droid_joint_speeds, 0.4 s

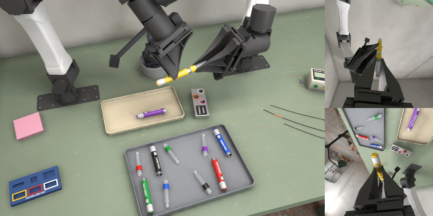R joints 66 -8 99 53 97 -42, 244 -3 210, 35 49 -80, -87 -15 -47, 14. L joints 24 -41 170 -55 40 20, 232 68 206, 24 -95 18, 97 22 -13, 14. Camera 731 -139 714, -61 14 -78, 24 97 -1

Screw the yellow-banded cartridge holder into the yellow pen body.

[0.00, 0.00, 0.00, 0.01, 0.01, 0.00, 0.94, -0.04, 0.12, -0.01, -0.08, -0.59, -2.11, 0.83]
